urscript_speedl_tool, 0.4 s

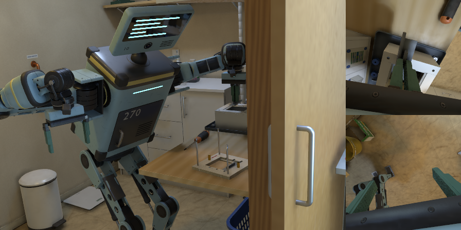R -360 370 1121, 0 100 0, -81 0 -58, 110. L 259 380 1643, 0 100 1, -88 0 48, 5. Base. Camera 542, -2 26 97, 100 7 0

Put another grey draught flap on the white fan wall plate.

speedl(in_tool([0.000, 0.000, 0.000, 0.00, 0.00, 0.00]), a=5) # right
rq_move(0) # right
speedl(in_tool([0.264, 0.005, -0.002, 0.00, -0.01, 0.72]), a=5) # left
rq_move(255) # left
set_base([0.000, 0.000, 0.000])
